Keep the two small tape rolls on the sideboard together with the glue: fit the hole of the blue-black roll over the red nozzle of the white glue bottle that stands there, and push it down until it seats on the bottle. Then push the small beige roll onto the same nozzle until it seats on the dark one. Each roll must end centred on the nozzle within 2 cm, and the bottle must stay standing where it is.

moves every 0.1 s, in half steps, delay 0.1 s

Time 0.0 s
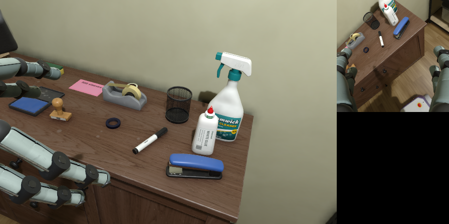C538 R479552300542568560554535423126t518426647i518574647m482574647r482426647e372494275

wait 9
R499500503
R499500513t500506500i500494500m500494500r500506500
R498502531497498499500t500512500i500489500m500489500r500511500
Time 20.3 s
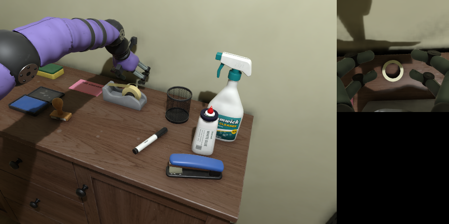C538 R480624457519585549593500464053t518465635i518535634m482535635r482465635e438557349

R502528504
R502518504
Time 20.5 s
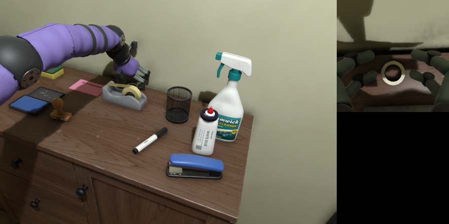C538 R479628457519585549593500464053t518465635i518535634m482535635r482465635e438559350

R501510502
R500504500
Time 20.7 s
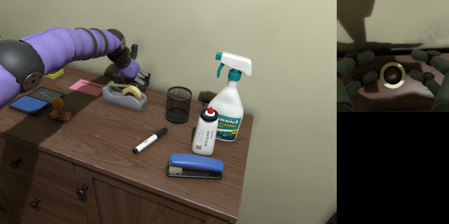C538 R480630458519585549593500464053t518465635i518535634m482535635r482465635e438561351

hold
hold
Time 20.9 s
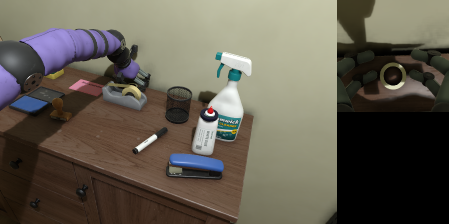C538 R480631458519585549593500464053t518465635i518535634m482535634r482465635e438562351

R500506500t500505496i500495496m500495496r500505496
R500510500
hold
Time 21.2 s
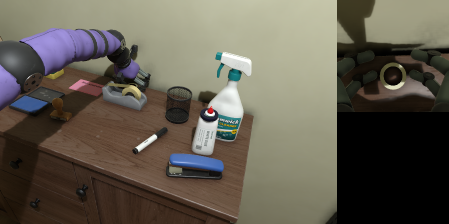C538 R480631458519585549593500464053t518465634i518534634m482535634r482466634e438562351

Ri500497499m500496499r500503499
Ri500497500r500503500
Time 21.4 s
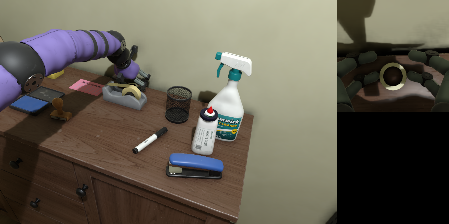C538 R480632458519585549593500464044t518470631i518530631m482530631r482470631e438562351

Rt500501500
Rt500503500m500500501r500500501
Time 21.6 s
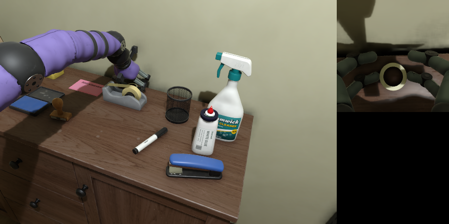C538 R480632458519585549593500464042t518470631i518529631m482529630r482471630e438562351

R502500499t500504499i500497499m500497499r500503499
R502488499t500505499i500495498m500494498r500505498
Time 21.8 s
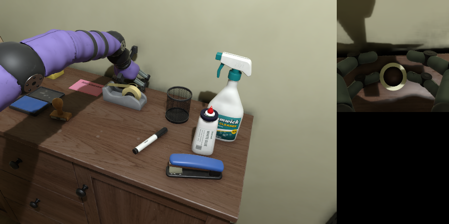C538 R480632458519585549593500464040t518471631i518527631m482529630r482471631e438562351

R501470497r500506498
R500442496t500499501i500502501m500499501r500501501e504474490
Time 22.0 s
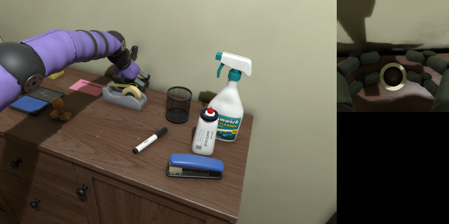C538 R480631458519585549593500464035t518474630i518525630m482528630r482472630e438562351

R504428494m500499501r500501501
R506430493
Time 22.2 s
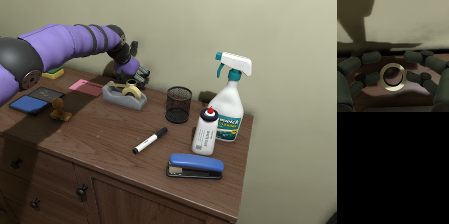C538 R480625457519585549593500464032t518475630i518524629m482528630r482472630e438559350

R505442491r500502500
R505458491r500503500
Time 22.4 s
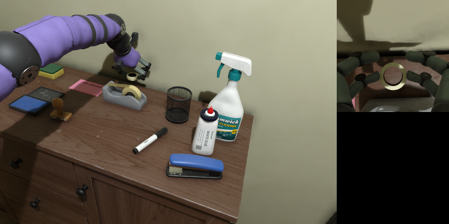C538 R480617457519585549593500464037t518473631i518527631m482528631r482471631e438556349

R506474493m500498499r500503499
Rm500497499r500503499
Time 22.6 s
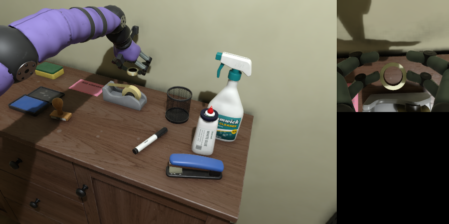C538 R481612456519585549593500464038t518473631i518527631m482528631r482471631e438554348

hold
Rr500503499
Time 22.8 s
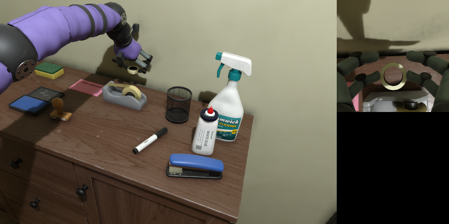C538 R482611455519585549593500464038t518473631i518527631m482528631r482472631e438553348

hold
R499496498m500496499
R503486492
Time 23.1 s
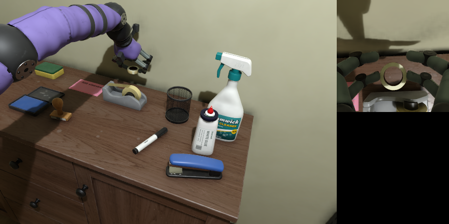C538 R482611455519585549593500464038t518473631i518527631m482528631r482472631e438553348

R510472483500502500500m500496498r500504498
R522456465500504500500
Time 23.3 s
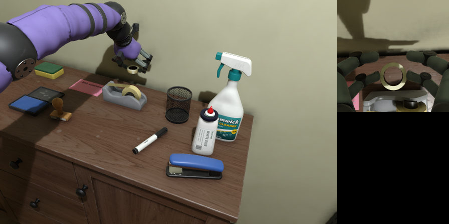C538 R482610455519585549593500464038t518473631i518527631m482528631r482472631e438552347

R532442448500506500500
R542442428498508501500
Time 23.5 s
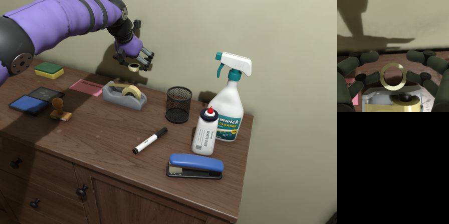C538 R484605451520585549593500462038t518473631i518527631m482528631r482472631e439547344

R547450420498508501500m500496499
R550458416498508501500m500495499
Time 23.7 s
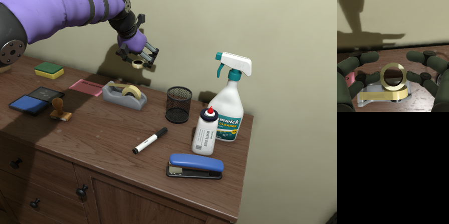C538 R489599444521585548591500459038t518473631i518527631m482528631r482472630e441539338

R551462414498510501500r500504499
R552470411498510501500e520456433
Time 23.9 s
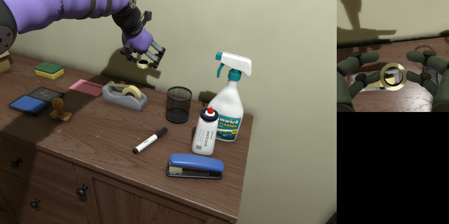C538 R494594434523585547590500456038t518473631i518527631m482528631r482472630e443533330

R556476410498510501500
R557480409498510501500
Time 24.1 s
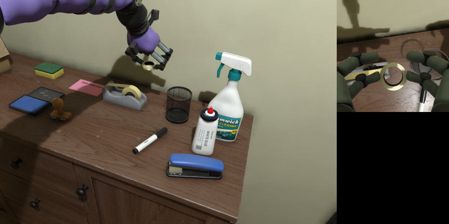C538 R500590424525585546588500453038t518473631i518527631m482528631r482472630e445527323

R554482412498510501500r500505499
R558486411499510503500m500495498
